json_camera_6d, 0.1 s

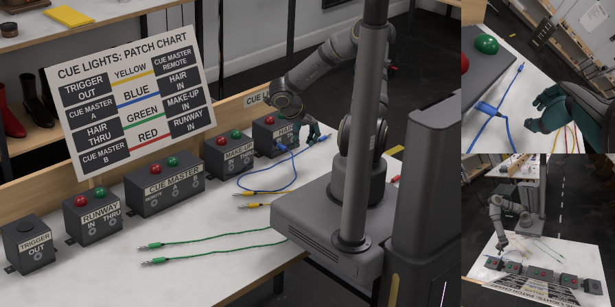R 213 -32 2087, -6 85 52, 88 -20 43, 26, tips 13 20 105, 18 59 105, 4 59 105. Base. Camera 1120, 0 -86 -51
{"arm": {"position": [0.213, -0.032, 2.087], "rotation": [-0.466, -0.483, 0.742, 0.883, -0.196, 0.427], "gripper": 0.026, "thumb": [0.013, 0.020, 0.105], "index": [0.018, 0.059, 0.105], "middle": [0.004, 0.059, 0.105]}, "base": [0.000, 0.000, 0.000]}

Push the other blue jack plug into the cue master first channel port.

{"arm": {"position": [0.231, -0.038, 2.097], "rotation": [-0.271, -0.519, 0.811, 0.960, -0.088, 0.265], "gripper": 0.026, "thumb": [0.013, 0.020, 0.105], "index": [0.018, 0.059, 0.105], "middle": [0.004, 0.059, 0.105]}, "base": [0.000, 0.000, 0.000]}
